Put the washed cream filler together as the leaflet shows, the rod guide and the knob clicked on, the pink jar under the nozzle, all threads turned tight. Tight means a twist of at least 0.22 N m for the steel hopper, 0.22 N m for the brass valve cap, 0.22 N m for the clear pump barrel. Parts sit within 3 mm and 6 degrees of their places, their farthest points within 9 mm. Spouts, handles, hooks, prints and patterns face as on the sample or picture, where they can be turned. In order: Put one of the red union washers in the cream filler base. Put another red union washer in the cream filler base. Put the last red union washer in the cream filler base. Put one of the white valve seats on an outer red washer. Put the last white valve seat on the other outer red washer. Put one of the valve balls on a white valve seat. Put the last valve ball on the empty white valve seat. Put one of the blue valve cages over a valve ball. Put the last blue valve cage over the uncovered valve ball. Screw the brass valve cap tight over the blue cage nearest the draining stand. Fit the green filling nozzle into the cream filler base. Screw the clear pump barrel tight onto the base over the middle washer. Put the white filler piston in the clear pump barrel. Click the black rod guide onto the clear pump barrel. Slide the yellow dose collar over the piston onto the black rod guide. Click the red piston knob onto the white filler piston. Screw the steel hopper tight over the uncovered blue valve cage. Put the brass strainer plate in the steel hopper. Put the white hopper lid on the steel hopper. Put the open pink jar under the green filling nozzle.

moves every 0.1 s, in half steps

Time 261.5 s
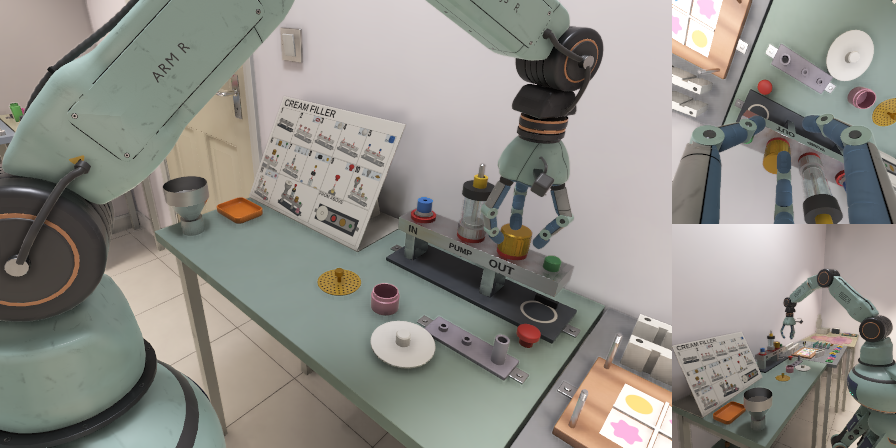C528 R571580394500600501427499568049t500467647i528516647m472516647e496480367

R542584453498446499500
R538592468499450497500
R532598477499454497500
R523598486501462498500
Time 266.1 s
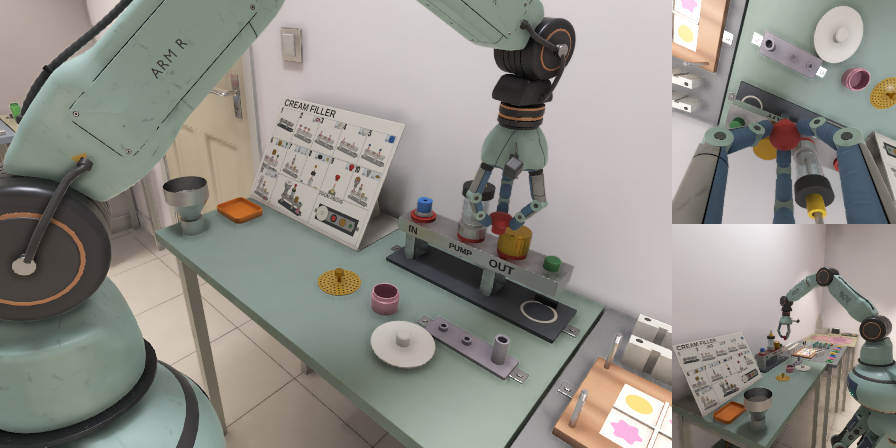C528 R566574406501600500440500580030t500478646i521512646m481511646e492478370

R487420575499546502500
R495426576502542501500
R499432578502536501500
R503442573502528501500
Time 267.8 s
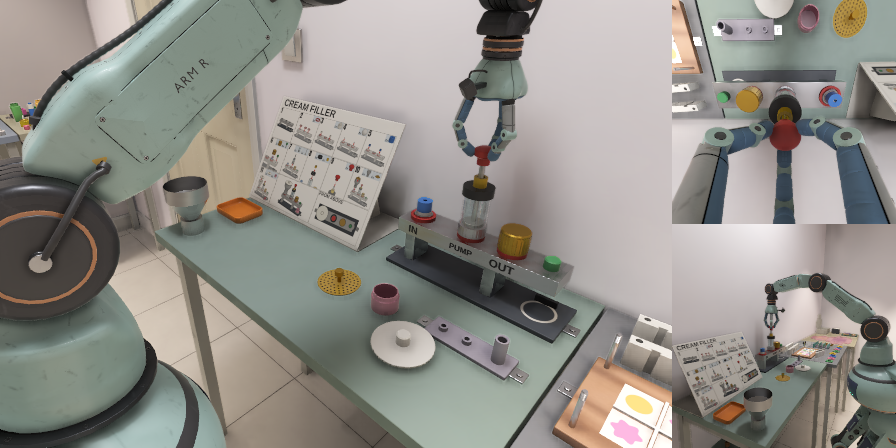C528 R565558431501600500475500597028t500479645i521512646m482511646e494487381

R500516500
R500516500
R500516500
R500518500
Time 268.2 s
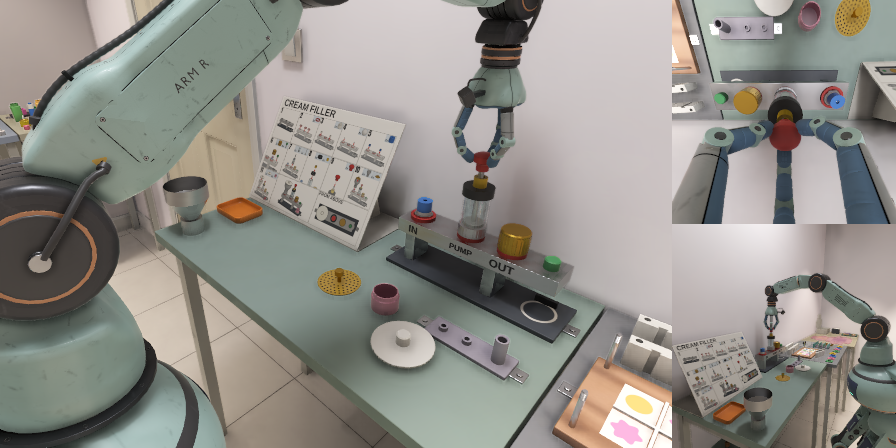C528 R565560431501600500475500597028t500479645i521512645m482511646e494487381

R500524500
R500528500
Ri469482479m531482478
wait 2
R500520500
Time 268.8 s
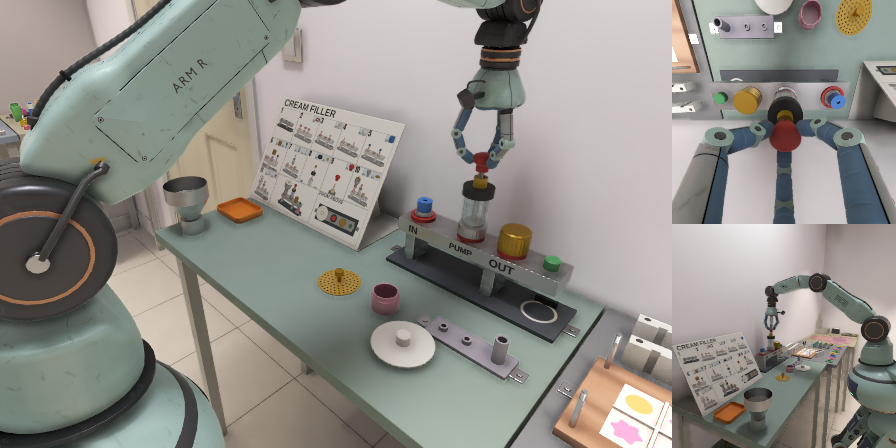C528 R565561431501600500475500597028t500479645i520512645m482511645e494487381

R500512500
R500506500
R500502500
R500500500
hold
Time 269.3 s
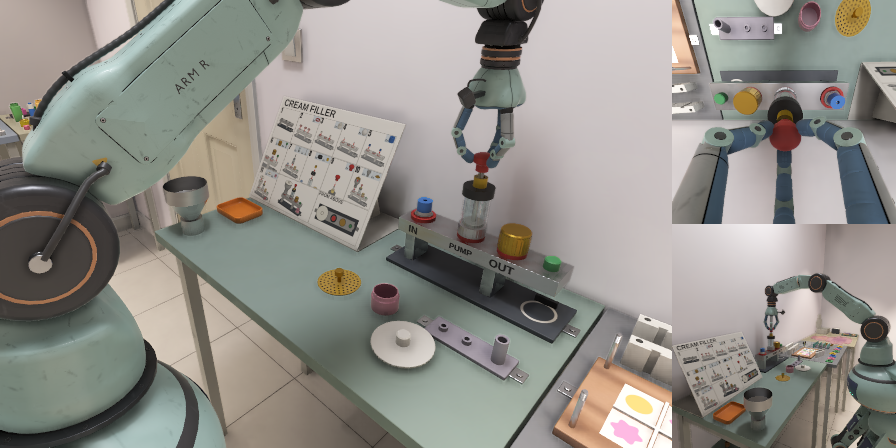C528 R565560431501600500475500597028t500479645i521512645m482511646e494487381

hold
R500500500t500513494i483490492m517490491
Rt500501500i499500500m501500500
R500498500t500498500i502501500m498501500
R499496502t500496500i503502500m497502500
R492492503t500494500i505503500m494503500
R480488507t500497500i502501500m497502500
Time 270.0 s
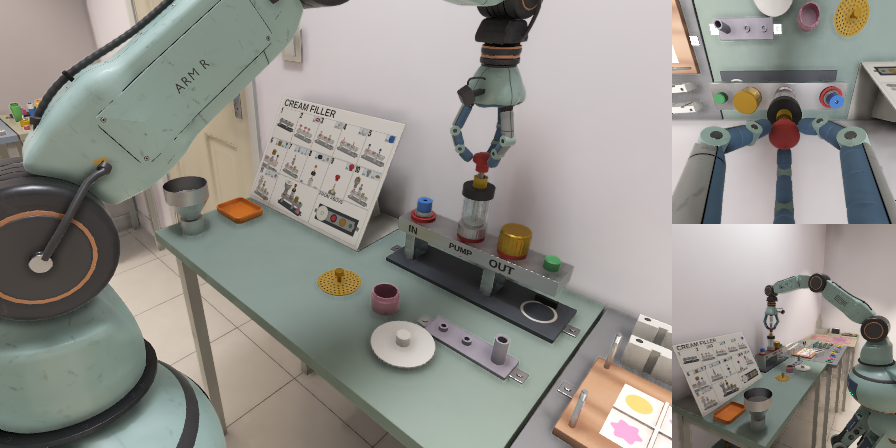C528 R565560432500600500475500597037t500474646i524514646m478513646e494487381

R453492517500496500500t500487500i511506500m488507500
R425500527500492500500t500476501i520512501m479512501
R407506534500490500500t500464500i529517501m470517501
R400512535500486500500t500472500i524514500m475514500
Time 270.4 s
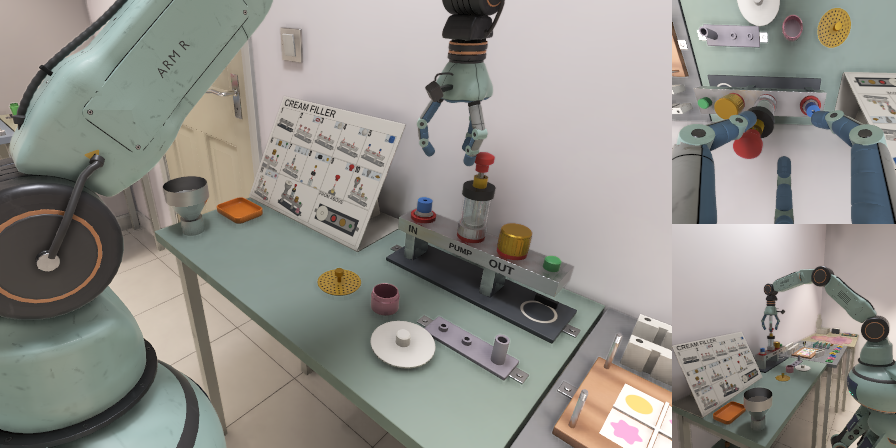C528 R551559437501600500470500595082t500450647i542524647m459524648e484479382

R400516535502484501500
R398518534501482503500t500495500
R398518534499480502500t500499500
R398520534500480500500
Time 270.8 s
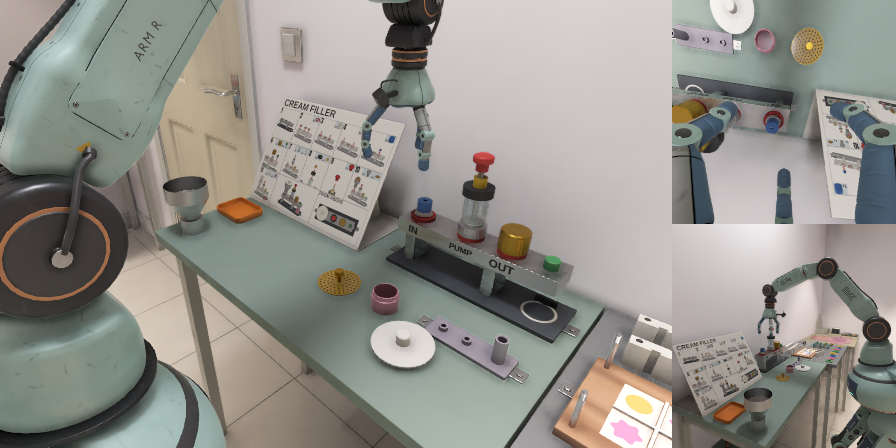C528 R529563444501600500458500591115t500434647i556533647m444532647e473472382

R400518535500480500500
R400518535499478502500
R402520534499476502500
R402520534501476503500
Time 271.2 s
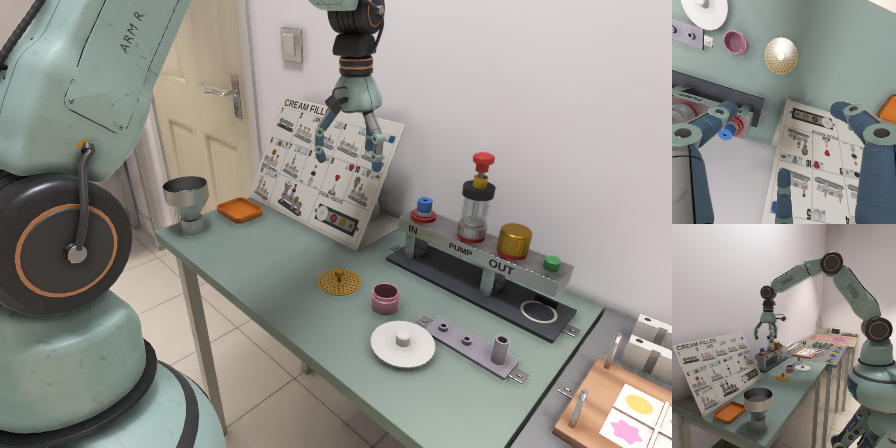C528 R507567451501600500443501582115t500435647i557533646m444532647e464469384

R402520536501476503500
R400520535500476500500
R400520535500476500500
R398520534501476503500
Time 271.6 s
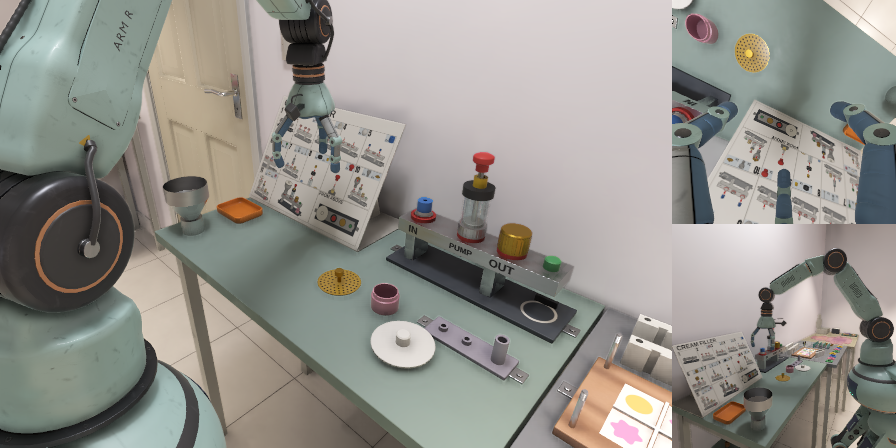C528 R485571459501600500429501571115t500435647i557533646m444532647e456468387

R400522535501476503500
R400522535499476502500
R400522535500476500500
R400520535502476501500
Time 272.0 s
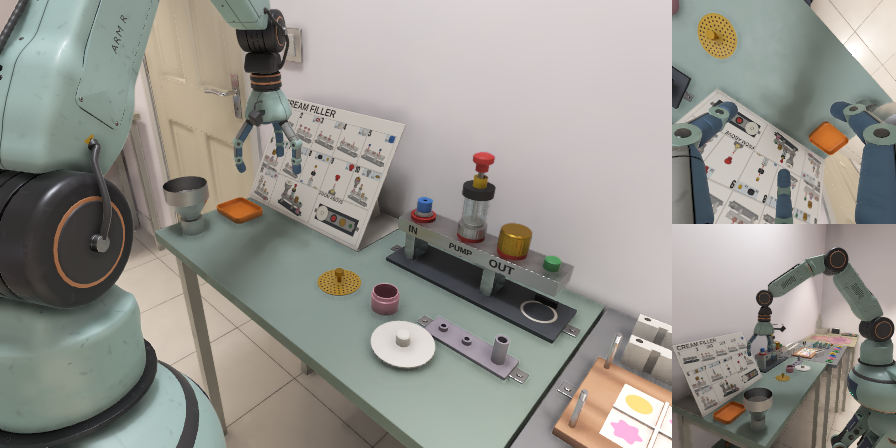C528 R463576466501600500418500557115t500435647i557533646m444532647e449470392

R400520535501478503500
R402522534499480502500
R402522534500480500500
R400522535502482501500
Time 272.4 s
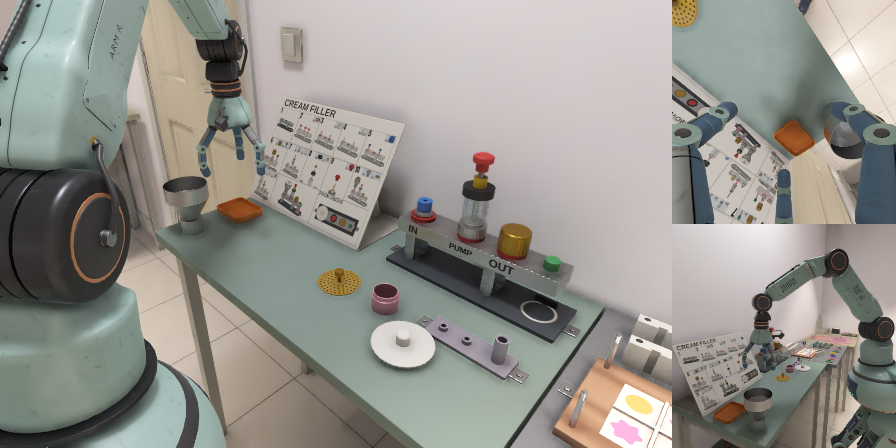C528 R442580474500600500410501543115t500435647i557533646m444532647e441474398

R400522535501484503500
R402522534501484503500
R408522532502486501500
R417522530500490500500
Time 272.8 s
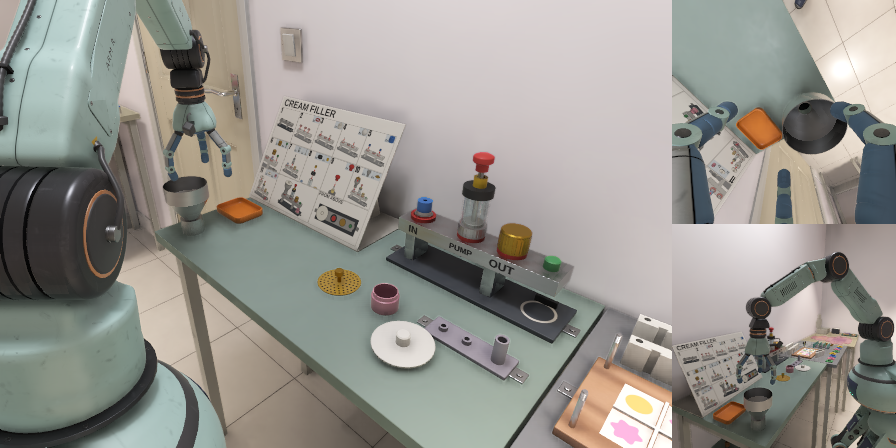C528 R421585481500600500405500532115t500435647i557533646m444532647e431481405

R441522520500494500500
R467518512
R487510505
hold
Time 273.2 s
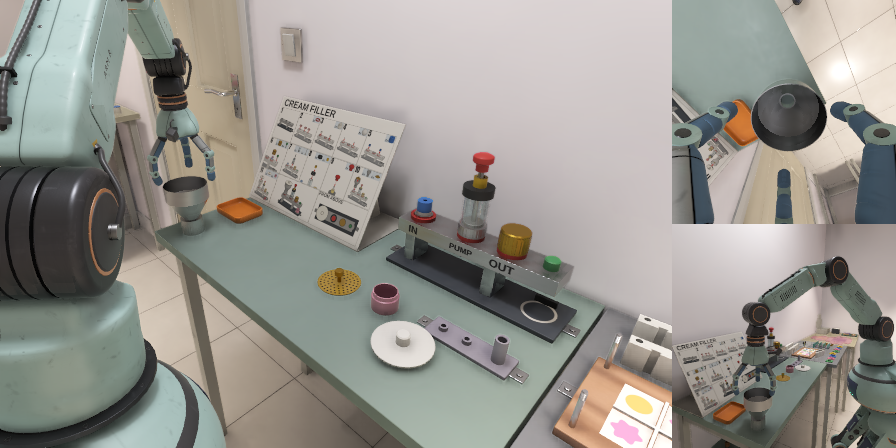C528 R412589484500600500405500530115t500435647i557533646m444532647e427486408

hold
R498508495
R496520489
R496532489
